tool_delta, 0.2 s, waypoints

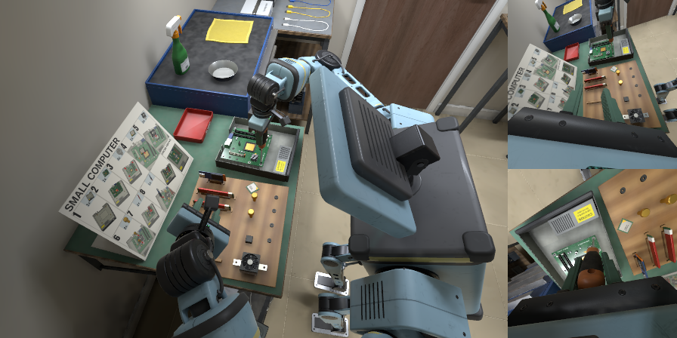R 31 742 668, 1 100 1, -43 1 -90, 33. L -103 585 310, 0 59 81, 81 47 -34, 35. Base. Camera 911, 0 81 59, 100 0 0

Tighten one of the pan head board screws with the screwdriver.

R500499502500501557467 L500500500 B500500500
